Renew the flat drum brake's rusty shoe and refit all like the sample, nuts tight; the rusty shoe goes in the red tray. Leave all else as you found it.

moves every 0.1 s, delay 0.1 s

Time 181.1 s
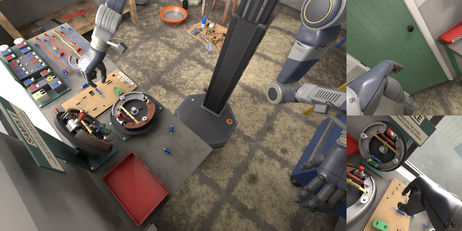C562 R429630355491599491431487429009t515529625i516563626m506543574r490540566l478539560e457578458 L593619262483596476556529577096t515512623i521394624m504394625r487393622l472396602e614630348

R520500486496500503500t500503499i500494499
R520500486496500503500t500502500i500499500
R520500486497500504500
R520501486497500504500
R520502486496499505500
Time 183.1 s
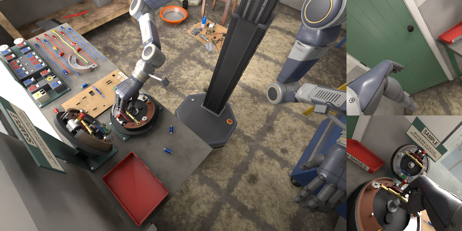C562 R456645334474593474436463433004t515533625i516559625m506543574r490540566l478539560e468606443 L593619262483596476556530577096t515512623i521394624m504394625r487393622l472396602e614630348

Ri499502500
hold
hold
Ri499503500
Rt500500499
Ri499503501
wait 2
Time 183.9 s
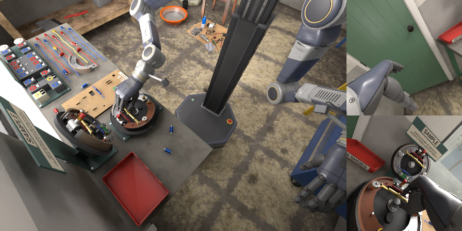C562 R456645334474593474436463433004t515533624i516560625m506544574r490540566l478539560e468606443 L593619262483596476556529577096t515512623i521394624m504394625r487393622l472396602e614630348

R500500501
Rt500499501i499504501
hold
R500500501t500500501
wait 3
Rt500504499i499502500
Rt500507500i500501500
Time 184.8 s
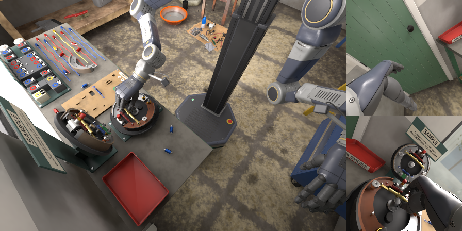C562 R456645334474593474436463433004t515533625i515561626m506543574r490540566l478539560e468606443 L593619262483596476556530577096t515512623i521394624m504394625r487393622l472396602e614630348

Ri500499500
Rt500505500i500501500
Rt500502499i500499500
Rt501508497i501492498m500500499r500500499l501501499
Rt502514494i502486495m501500497r500500497l501500497
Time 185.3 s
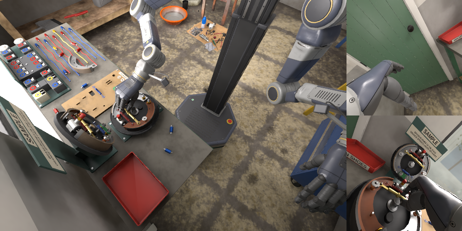C562 R456645334474593474436463433000t515538625i516560625m506543574r490540566l478539560e468606443 L593619262483596476556529577096t515512623i521394624m504394625r487393622l472396602e614630348

Rt502517494i503483494
R501500501t502516494i503484494m500500497r500500497l501500497
Rt502516494m500500497r500500497l501500497
Rm500500497
R501496501m500500497r500500497l500500498
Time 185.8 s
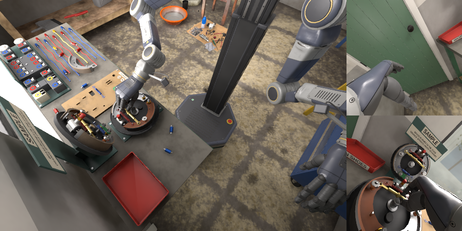C562 R456645334474593474436463433000t515540624i516559625m506544570r490540561l479539555e468606443 L593619262483596476556529577096t515512623i521394624m504394625r487393622l472396602e614630348

R501492501
R501489500m500500497r500501497l500500498
R501488501
R501487501
R500487501m500500497r499501498l500501499
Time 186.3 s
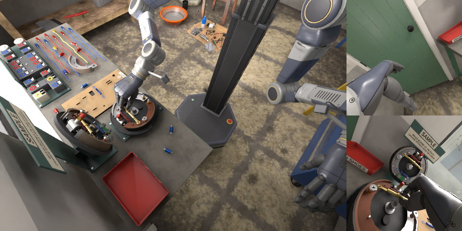C562 R456641334474593474436463433000t515540624i516559625m507544566r491541558l479539553e467606443 L593619262483596476556529577096t515512623i521394624m504394625r487393622l472396602e614630348

R499486501
R497484501e492491500
R488483504m500501499r500502499l500501499e490487503
R479483506e490484509
R467486509e491481514
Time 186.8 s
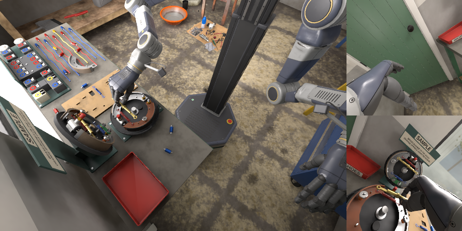C562 R452633335474593474436463433000t515540624i516559625m507544563r490542556l478541551e464601443 L593619262483596476556529577096t515512623i521394624m504394625r487393622l472396602e614630348

R457491512e492479517
R452495514e493479518
R451498514e494479515
R450499513499500500500e494480511
R450500513e493479508
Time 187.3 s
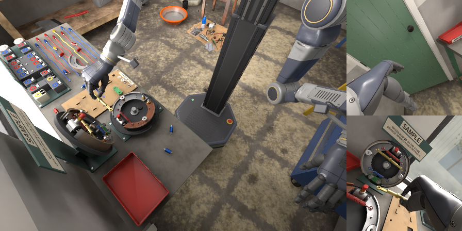C562 R428630341474593474436463433000t514540624i516559625m507545563r490543556l478541551e460590451 L593619262483596476556530577096t515512623i521394624m504394625r487393622l472396602e614630348

R451505514e493481504
R453512513
R460522511
R469531509
R482535506t504516494l500501500
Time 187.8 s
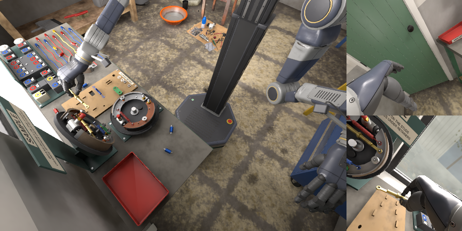C562 R403637347474593473436463433000t514540624i516559625m507545563r490543556l478541551e456582452 L593619262483596476556529577096t515512623i521394624m504394625r487393622l472396602e614630348

R491532503
R497525501
R500517501
R501512501
R501509500
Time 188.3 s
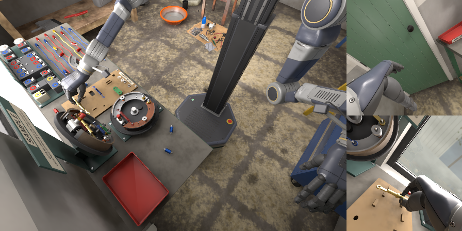C562 R398653348474593473436463433000t515540624i516559625m507545563r490543556l478542551e459592448 L593619262483596476556529577096t515512623i521394624m504394625r487393622l472396602e614630348

R501507500
R501507500
R501504501
hold
hold
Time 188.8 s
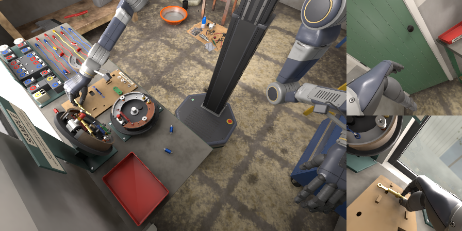C562 R398656348474593473436463433000t515540624i516559625m507545563r490543556l478542551e460594447 L593619262483596476556529577096t515512623i521394624m504394625r487393622l472396602e614630348

hold
Rt502510497i501490497
Rt500502500i500498500
Rt500499500i500501500
Rt500498500i500502500
hold
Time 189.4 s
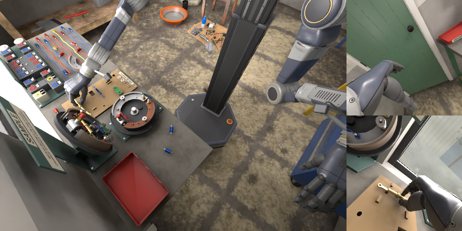C562 R398655348474593473436463433000t515538625i516560626m507545563r490543556l478542551e460594447 L593619262483596476556529577096t515512623i521394624m504394625r487393622l472396602e614630348

hold
hold
hold
R501497500
R501493500t501499500
R501489501i500499500
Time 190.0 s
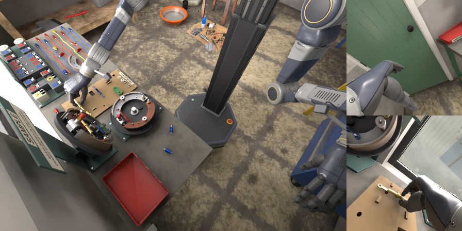C562 R398655348474593473436463433001t515537624i516561626m507545563r490543556l478542551e460594447 L593619262483596476556529577096t515512623i521394624m504394625r487393622l472396602e614630348

R500485501t500497500i500498500m500500502r500499502l500499501
R500485501m500499505r500498504l500498504e493485502
R501488500t499497500m500499504r500497505l501497504
R501491500i499500500m500499507r500499506l501499505
Rm500500504
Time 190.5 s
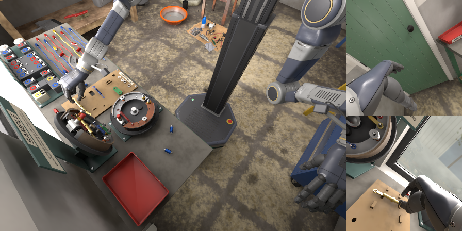C562 R398648348474593473436463433003t515534624i516560626m507544567r490540560l478539555e458589449 L593619262483596476556530577096t515512623i521394624m504394625r487393622l472396602e614630348

Rm500501504r500500504l501500503
Rm500500502l500500502
Rm499500502r500500502l500500502
Rt500499500i500502500
Rt500492502i499511502
Rt500477503i499527502m500500501
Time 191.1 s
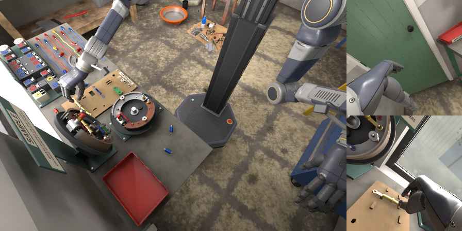C562 R398648348474593473436463433004t515533624i516560626m506544573r490541565l478539559e458588449 L593619262483596476556529577096t515512623i521394624m504394625r487393622l472396602e614630348

Rt500463500i499538499m500500501
Rt500463497i500534496m500500501
hold
Rt500488497
hold
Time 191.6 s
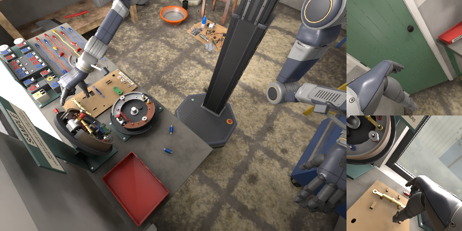C562 R398648348474593473436463433067t515492624i515603624m506544574r490541566l478539559e458588449 L593619262483596476556529577096t515512623i521394624m504394625r487393622l472396602e614630348

hold
hold
R502489500t500506501i500495501
R504480500t500515501i500484500
R507476499t500516499i500483497
